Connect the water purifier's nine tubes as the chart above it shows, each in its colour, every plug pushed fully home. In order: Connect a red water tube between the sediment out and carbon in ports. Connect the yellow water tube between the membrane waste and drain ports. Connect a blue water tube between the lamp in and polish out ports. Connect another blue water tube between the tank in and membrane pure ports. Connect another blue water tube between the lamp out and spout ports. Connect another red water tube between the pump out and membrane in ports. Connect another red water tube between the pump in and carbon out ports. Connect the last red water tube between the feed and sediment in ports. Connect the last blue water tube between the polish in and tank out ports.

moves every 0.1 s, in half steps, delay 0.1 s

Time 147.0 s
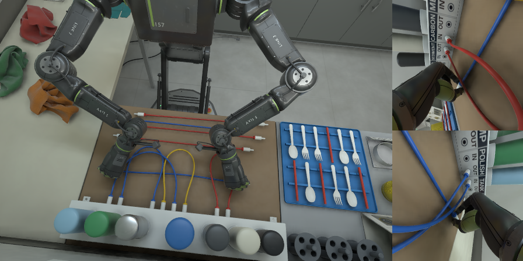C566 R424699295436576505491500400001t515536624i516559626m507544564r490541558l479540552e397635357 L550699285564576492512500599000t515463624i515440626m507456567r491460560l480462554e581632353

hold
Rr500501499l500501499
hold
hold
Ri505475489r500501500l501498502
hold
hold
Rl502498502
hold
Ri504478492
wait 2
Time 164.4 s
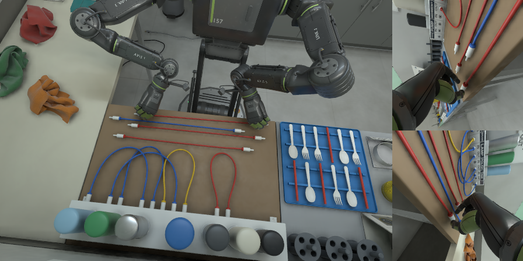C566 R449697355436577504494500400009t515530624i515565625m506543574r490540566l479539559e414630400 L572697346564576496506500600010t515470624i515435626m507456574r490460566l479461560e590610339

R501514502 L501512502
R503508501 L503508501
Rt500499500 L503502501
L504500503501500502500
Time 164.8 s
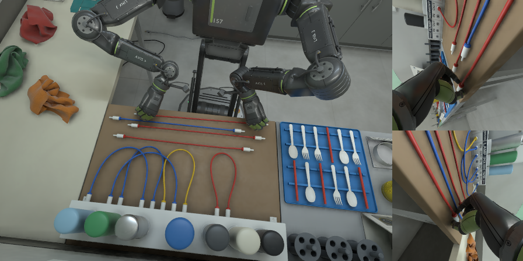C566 R449699355436576504493500400009t515530624i515565625m506543574r490540566l479539559e415632399 L572699346564576496506500600010t515470624i515436626m507456574r490460566l479461560e589613339

hold
Rt500504500i500495500 L503500501t500496500i501506500
L503502501
Ri501495500 Lt500496500i501507499
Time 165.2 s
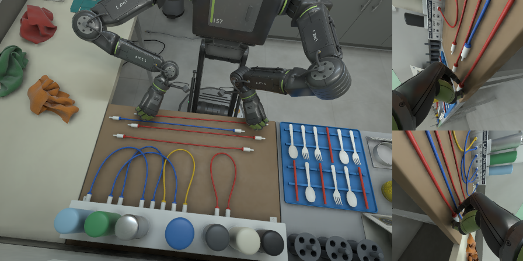C566 R449699355436577504493500400007t515531624i515564626m506543574r490540566l479539559e415632399 L572699346564577496506500600007t515469624i515437626m507456574r490460566l479461560e590613339

R502502504t500504500i501493499 Lt500496500i501508499
R502502504 Li501508499
Rt501499500 Lt500497499i501507498
Rt501509497i502488496m500500499r500500499l500500499 Lt501486495i503517493m500500497r500500498l500500498
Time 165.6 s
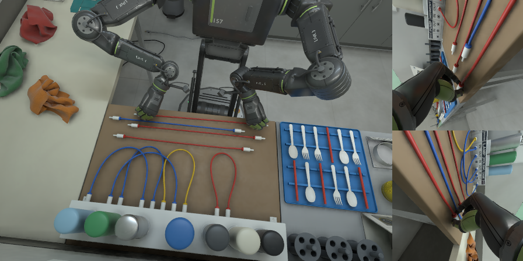C566 R449699354436577504493499400003t515534624i515561626m506543574r490540566l479539559e415632399 L572699345564577496506501600004t515466625i515439627m507456574r490460566l479461560e590613339

Rt502520492i504478491m500500497r500500497l501501498 Lt503476490i505526488r500500497l501500497
Rt503528488i505472487l501501497 Lt503473488i505528486m500500497
Rm500500497r500500497 Lt503473488i505528486m500500497r500500497l501499497
Rm500500497r500500497l500500498 Lm500500497r500500497
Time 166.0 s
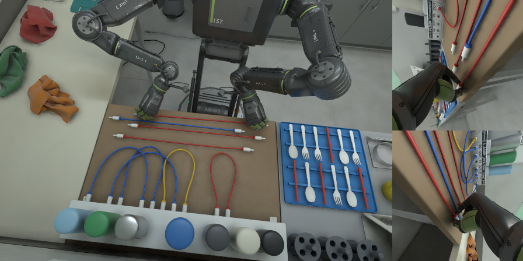C566 R449699354436576504493499400000t515536623i516559625m506543572r490540563l479540557e415632399 L572699345564577496506501600001t515464624i516441626m507456571r490460563l479461557e590613339

Ri505472487m500500497l500500498 Li505529486m500500497r500500497l500500498
Rm500500497r500500497l500500498 Lm500500497r500500497l500500498
Ll501502500
Rt504526489m500500497r499500497l500501498 Li504524490
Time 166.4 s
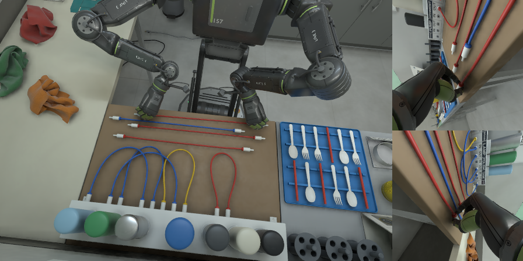C566 R449699354436576504493499400000t514536624i516559625m506543569r491540560l479540555e415632399 L572699345564577496506501600001t515464624i516441625m507456568r490460560l479460554e590613339

hold
Rm500500497r500501498l500501498 L502504504
Ll501500500
Lt504476489i502525489
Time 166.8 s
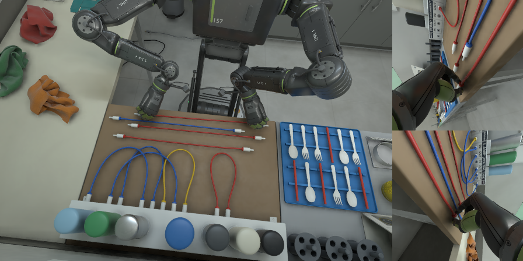C566 R449699355436576504493499400000t515536624i516559625m507544565r490541557l478541552e415632399 L572699346564576496506501600000t514463623i518440626m507456567r491460559l480462555e590612339

Rm500501498r500501499l500501499
hold
hold
Rr499501499
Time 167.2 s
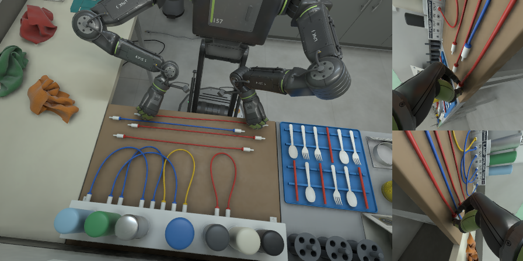C566 R449699355436577504493499400001t515536624i516559625m507545563r490542556l478542551e415632399 L572699346564577496506500600000t514463623i516440626m507456567r491460559l480462554e590613339

hold
hold
Ri504476490r500501500l501498502
hold
hold
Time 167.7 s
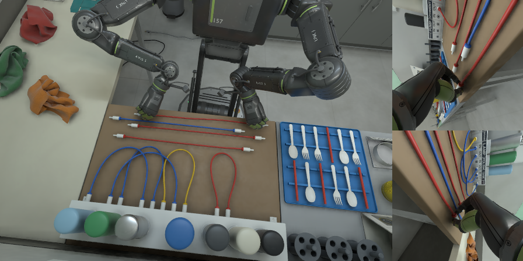C566 R449699355436576504493499400001t515536624i516559625m507545563r490542556l478541551e415632399 L572699346564577496506500600000t514463623i516440626m507456567r491460559l480462554e590613339

Ri502476489l502498502
Rt505525489
R504506503502500499500i501481493
hold
